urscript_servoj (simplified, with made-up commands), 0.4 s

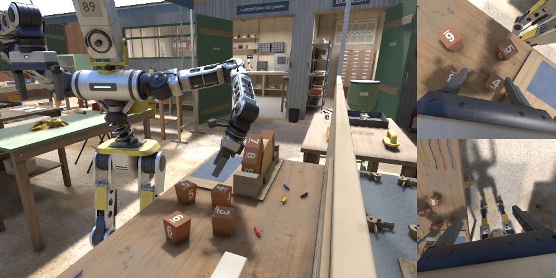R joints 124 8 -96 74 -57 98 -114, 427 9 409, 0 0 -100, 0 -100 0, 110. L joints 44 107 -68 96 -51 71 77, 279 489 161, 6 -44 -89, -99 -13 0, 82. Torso joints 460. Base. Camera 1067 623 507, -94 -19 -30, -20 98 -1
right: servoj([2.1663, 0.1412, -1.6836, 1.2913, -0.9977, 1.7104, -1.9848])
right: rq_move(0)
left: servoj([0.7737, 1.8630, -1.1801, 1.6703, -0.8950, 1.2444, 1.3422])
left: rq_move(65)
set_torso([0.460])
set_base([0.000, 0.000, 0.0000])

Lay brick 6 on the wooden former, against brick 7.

right: servoj([2.1662, 0.1423, -1.6832, 1.2921, -0.9970, 1.7104, -1.9848])
left: servoj([0.8056, 1.3962, -0.9484, 1.5497, -1.3500, 1.4918, 1.3654])
